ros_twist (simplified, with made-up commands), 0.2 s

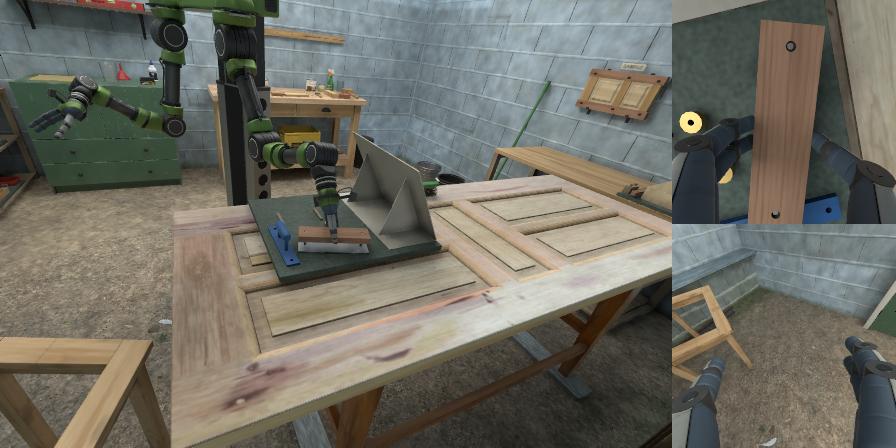R 596 -191 999, 83 12 -54, 14 -99 0, 126, tips 0 -75 146, 12 74 147, -12 74 147. L 230 829 871, -15 16 -97, 74 67 0, 54, tips 0 34 144, 12 -36 146, -12 -36 146. Base. Camera 899 1269 1373, -72 -47 -51, -59 80 10

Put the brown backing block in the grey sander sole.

right_twist: {linear: {x: 0.000, y: 0.000, z: 0.000}, angular: {x: 0.00, y: 0.00, z: 0.00}}
right_gripper: {position: 0.126}
right_thumb: {thumb_x: 0.000, thumb_y: 0.000, thumb_z: 0.000}
right_index: {index_x: 0.000, index_y: 0.000, index_z: 0.000}
right_middle: {middle_x: 0.000, middle_y: 0.000, middle_z: 0.000}
left_twist: {linear: {x: -0.010, y: -0.002, z: -0.014}, angular: {x: 0.00, y: 0.00, z: 0.00}}
left_gripper: {position: 0.039}
left_thumb: {thumb_x: 0.000, thumb_y: 0.000, thumb_z: 0.000}
left_index: {index_x: 0.000, index_y: 0.000, index_z: 0.000}
left_middle: {middle_x: 0.000, middle_y: 0.000, middle_z: 0.000}
cmd_vel: {linear: {x: 0.000, y: 0.000}, angular: {z: 0.00}}
